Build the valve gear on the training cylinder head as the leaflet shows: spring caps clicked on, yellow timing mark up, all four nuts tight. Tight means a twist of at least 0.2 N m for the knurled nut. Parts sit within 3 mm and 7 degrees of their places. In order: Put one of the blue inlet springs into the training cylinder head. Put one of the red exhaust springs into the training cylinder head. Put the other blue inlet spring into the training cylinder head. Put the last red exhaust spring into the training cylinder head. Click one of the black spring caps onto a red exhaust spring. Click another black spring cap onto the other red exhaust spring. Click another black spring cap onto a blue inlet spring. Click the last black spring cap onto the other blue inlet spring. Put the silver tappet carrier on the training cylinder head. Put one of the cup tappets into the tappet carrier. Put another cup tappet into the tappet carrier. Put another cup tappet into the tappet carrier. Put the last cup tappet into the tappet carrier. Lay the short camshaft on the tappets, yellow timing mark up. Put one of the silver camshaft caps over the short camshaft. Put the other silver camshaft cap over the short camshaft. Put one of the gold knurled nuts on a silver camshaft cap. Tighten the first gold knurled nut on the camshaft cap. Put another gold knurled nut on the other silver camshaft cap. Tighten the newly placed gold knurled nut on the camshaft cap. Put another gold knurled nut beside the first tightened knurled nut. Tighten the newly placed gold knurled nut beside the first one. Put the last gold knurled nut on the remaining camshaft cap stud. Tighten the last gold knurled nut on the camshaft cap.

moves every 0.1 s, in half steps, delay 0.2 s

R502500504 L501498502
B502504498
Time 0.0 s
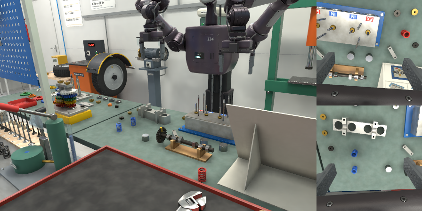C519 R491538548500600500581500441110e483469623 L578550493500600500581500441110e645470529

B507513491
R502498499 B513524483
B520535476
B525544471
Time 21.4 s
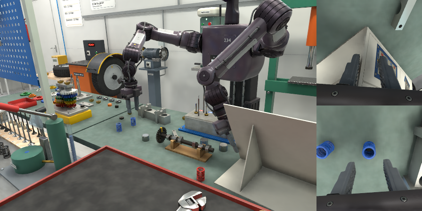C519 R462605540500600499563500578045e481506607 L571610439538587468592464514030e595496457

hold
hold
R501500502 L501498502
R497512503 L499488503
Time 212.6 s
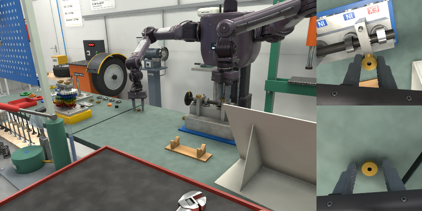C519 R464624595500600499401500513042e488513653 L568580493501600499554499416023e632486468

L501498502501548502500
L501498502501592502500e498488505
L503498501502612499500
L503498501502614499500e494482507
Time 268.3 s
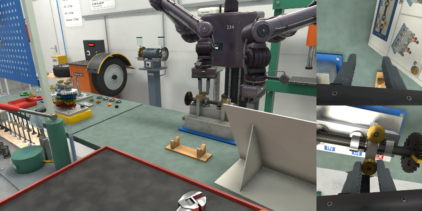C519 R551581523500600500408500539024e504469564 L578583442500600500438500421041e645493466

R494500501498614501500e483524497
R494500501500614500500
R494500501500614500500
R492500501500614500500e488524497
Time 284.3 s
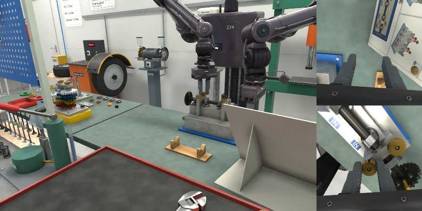C519 R551581523500600500403500475024e508465564 L578583442500600500438500421041e645493466

R496500502500608500500e482524495
R496500502500610500500
R497500503501610502500
R498500505500610500500e485524496
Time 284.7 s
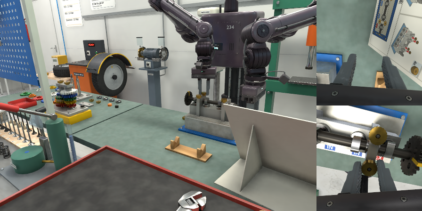C519 R551581522501600500410500544024e504470564 L578583442500600500438500421041e645493466

R498500505500610500500
R500498504500608500500
R500498504500602500500
R500500504500564500500e496512495
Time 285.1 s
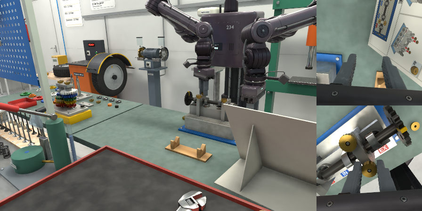C519 R551581522500600500472500596024e500475564 L578583442500600500438500421041e645493466

R501500502500522500500
R501500502
hold
R501500502500500500519
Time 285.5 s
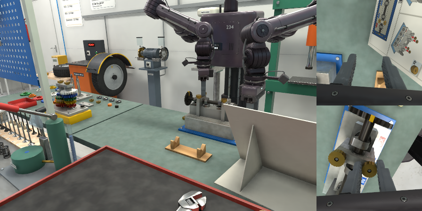C519 R551581523500600500520500598023e498478563 L578582442500600500438500421041e645493466

hold
R501500502500498500500
hold
hold
R500498504
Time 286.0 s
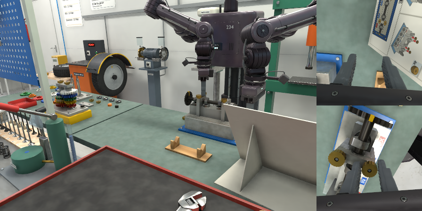C519 R551581523500600500520500598034e498478563 L578583442500600500438500421041e645493466

R500496504
R500480504
R498466505
R495470509
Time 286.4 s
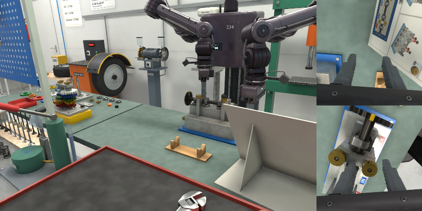C519 R551581523500600500519500598042e498478563 L578583442500600500438500421041e645493466

R489482518500498500500
R477488532500482500500
R466492546500464500500
R456496562500450500500
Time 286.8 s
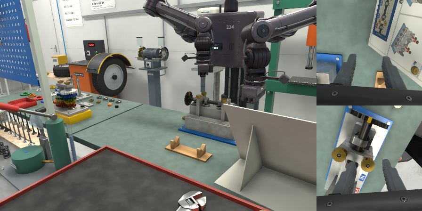C519 R550576524500600500519500598042e497475567 L578583442500600500438500421041e645493466

R451496571500442500500e464488576
R454496567500444500500e468490576
R460498558500452500500e473498567
R469504543500462500500
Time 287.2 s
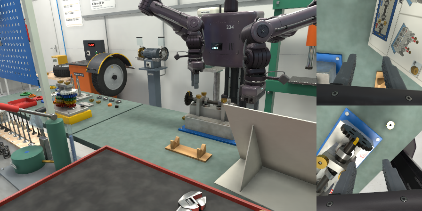C519 R542575534500600500489500599042e490473580 L578583442500600500438500421041e645493466

R476514530500468500500
R485534520501466502500
R492554512501458502500
R493572510500446500500
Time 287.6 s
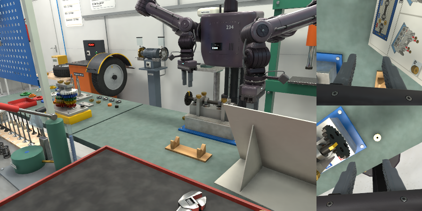C519 R534575546500600499456501590042e485473593 L578582442500600500438500421041e645493466

R493586510500440500500
R493592510498454501500e477584469
R492592510498472501500e466610489
R492582510e477600497
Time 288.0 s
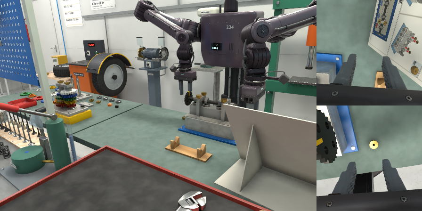C519 R532591548500600500424500564042e483481586 L578583442500600500438500421041e645493466

R493568510500496500500
R496550506
R500536504498500501500e495534502
R502520504e495528504
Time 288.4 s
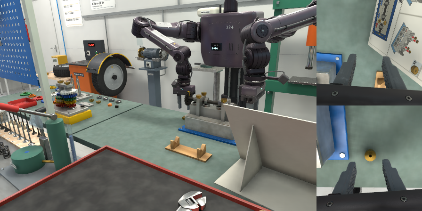C519 R530610550500600501416500554042e478501584 L578583442501600500438500421041e645494466

Re500510500
hold
hold
hold
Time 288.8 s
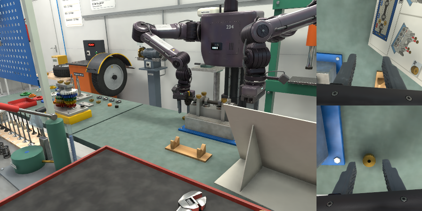C519 R530615550500600500416500554042e477506584 L578583442500600500438500421041e645494466

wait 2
R503500501
hold
R501498502
hold
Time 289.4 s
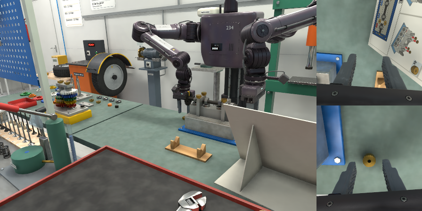C519 R530615550500600500416500554042e477506584 L578583442500600500438500421041e645494466

hold
R502512504
R502526505
R502532505e498534501
R502530504e497540508
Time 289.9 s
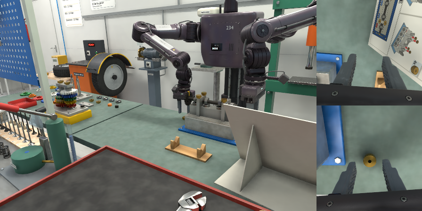C519 R530616550500600500416500554042e478507584 L578583442500600500438500421041e645494466

R500524504e497530508
R499518503
hold
R501500502
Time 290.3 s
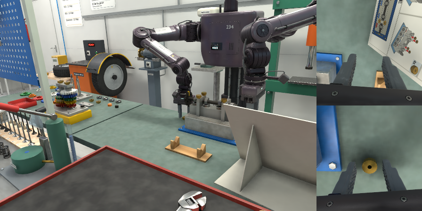C519 R530622551500600500416500554042e477514584 L578582442500600500438500421041e645493466

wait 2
R501500502500500500460
R501500502500500500460
R501498502500500500460
hold
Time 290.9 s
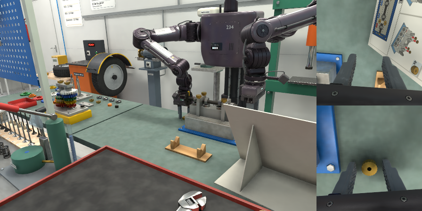C519 R531624551500600500416500554042e477515584 L578583442500600500438500421041e645493466

R501500502500500500469
hold
R499496503
R499476503
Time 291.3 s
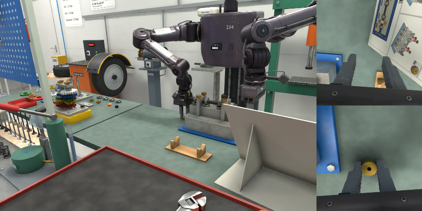C519 R531623551500600500416500554023e477515584 L578583442500600500438500421041e645493466

R501450502
R503424501
R503408501
R503400501e499438518
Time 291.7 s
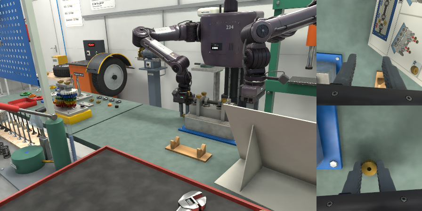C519 R530618551500600500416500554023e477511586 L578583442500600500438500421041e645493466

R504398498e503436516
R505404496e507444515
R506414495500496500500e509436516
R507424492500474500500e518430510
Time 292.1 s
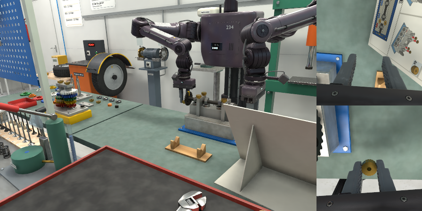C519 R531600551500600500416500554023e476499590 L578583442500600500438500421041e645493466

R511430491502452499500e518442505
R516442486502444499500e516460497
R519458478500444500500e515470484
R527474468500442500500
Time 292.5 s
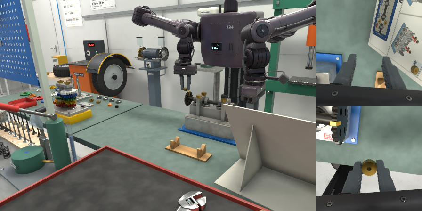C519 R532579548500600500407500537023e480485593 L578583442500600500438500421041e645494466

R537486461500440500500
R546496455500434500500
R551500453497428499500
R551500453497426499500e543484439
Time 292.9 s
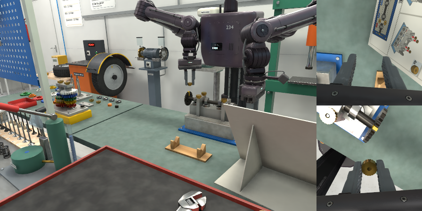C519 R537573543500600500400500499023e484479585 L578582442500600500438500421041e645494466

R552500455500426500500
R552500455500426500500
R551500453497426499500
R549500454497426499500
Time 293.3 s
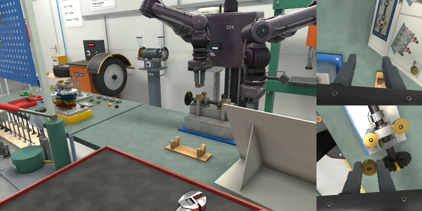C519 R549573530500600500420500440023e494476570 L578583442500600500438500421041e645493466

R549500454500426500500
R549500454500426500500
R551502453497426499500
R546502457497430499500
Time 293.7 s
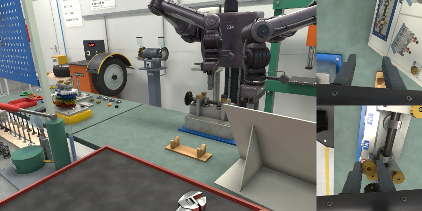C519 R560574519500600500465500406023e505474559 L578583442500600500438500421041e645493466

R542502461500436500500
R536500468500452500500
R530502475497466499500
R518508485497482499500
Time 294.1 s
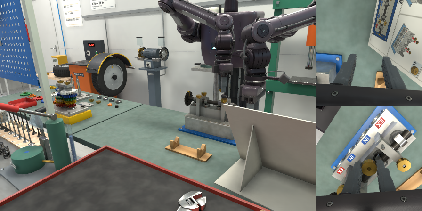C519 R570574508500600500517500401023e518472551 L578583442500600500438500421041e645493466

R508510494500494500500
R502506499
R501502502
hold
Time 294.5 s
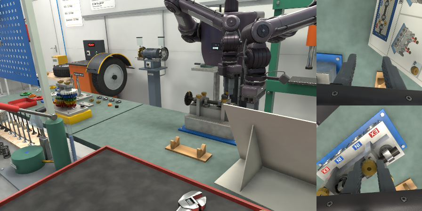C519 R575576504500600500533500406023e523473548 L578583442500600500438500421041e645493466

hold
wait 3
R497498503
hold
hold
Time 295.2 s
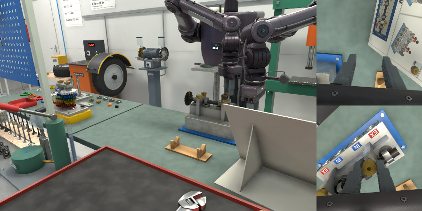C519 R575577503500600500533500406023e524473548 L578583442500600500438500421041e645493466

R500498504
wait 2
R501502502
R501504502
R500504504
R500504504
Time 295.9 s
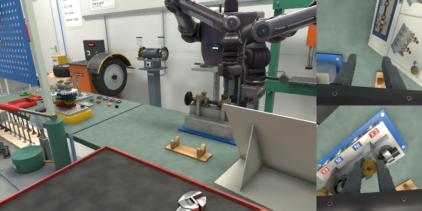C519 R575577503500600500533500406023e523473548 L578583442500600500438500421041e645493466

R499504503
R499506503
R499508503
R498510505
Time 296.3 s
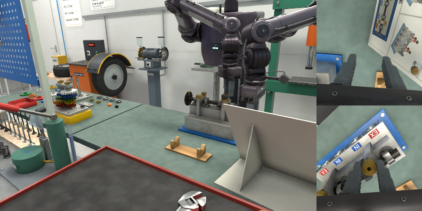C519 R575578503500600500533500406023e524474548 L578583442500600500438500421041e645493466

R498508505
R497506503
hold
R497500503
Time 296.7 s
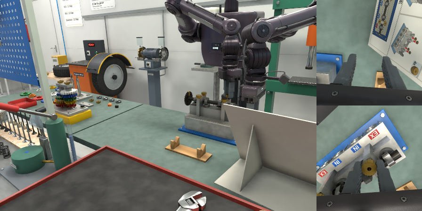C519 R575580503500600500533500406023e523475547 L578583442500600500438500421041e645493466

hold
hold
R497500503500548500500
R497500503500594500500
R497500503500610500500
